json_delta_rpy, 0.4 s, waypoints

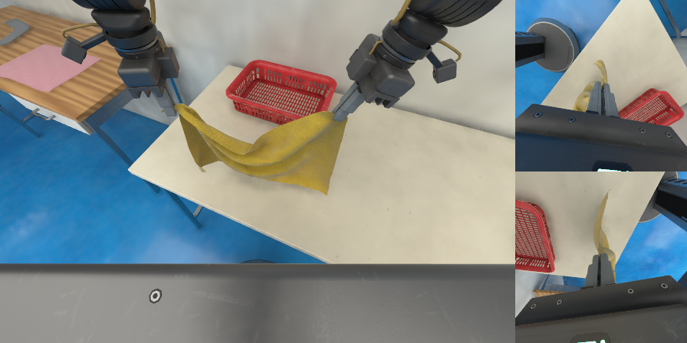R 428 -166 1128, 6 29 -96, -100 -1 -6, 2. L 445 181 1125, 5 0 -100, 99 9 6, 3. Base. Head 0 58. Camera 119 -1 1399, 53 0 -85, 0 -100 0

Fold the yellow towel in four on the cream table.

{"right": {"position": {"x": 11.5, "y": -20.1, "z": 42.2}, "rotation": {"roll": 2.8, "pitch": -1.4, "yaw": 0.0}}, "left": {"position": {"x": -7.7, "y": 5.4, "z": 45.1}, "rotation": {"roll": 0.5, "pitch": -1.8, "yaw": -4.7}, "grip": 0.01}}
